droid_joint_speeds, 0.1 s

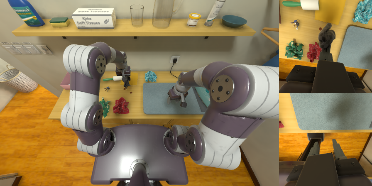R joints 8 -12 28 125 0 38 -18, 301 -222 1123, 0 0 -100, 18 -98 0, 46. L joints -11 20 16 94 -3 40 13, 497 109 1126, 17 0 -99, 0 -100 0, 2. Torso joints 815. Base. Head 0 57. Camera 12 -1 1677, 54 0 -84, 0 -100 0

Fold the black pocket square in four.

[0.03, 0.01, 0.00, -0.01, 0.01, 0.00, -0.04, 0.51, -0.02, 0.01, 0.00, -0.01, -0.01, 0.01, 0.03, 0.96, 0.000, 0.020, 0.315, 0.00, 0.00, 0.00]
